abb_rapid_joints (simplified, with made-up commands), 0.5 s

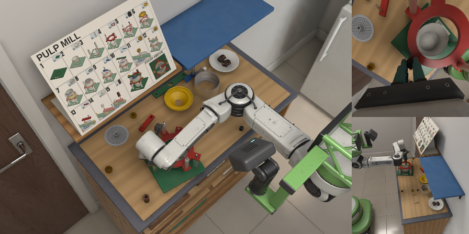R joints 10 88 -95 104 77 -97 -40, 821 266 132, 18 -18 -97, -72 -69 0, 17. Torso joints 400. Base. Camera 341 601 1359, 39 -36 -85, -68 -74 0
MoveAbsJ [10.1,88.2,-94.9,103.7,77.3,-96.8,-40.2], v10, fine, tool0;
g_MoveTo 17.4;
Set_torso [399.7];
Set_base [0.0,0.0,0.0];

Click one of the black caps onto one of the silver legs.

MoveAbsJ [10.1,88.2,-94.9,103.8,77.3,-96.9,-40.2], v10, fine, tool0;
g_MoveTo 29.4;
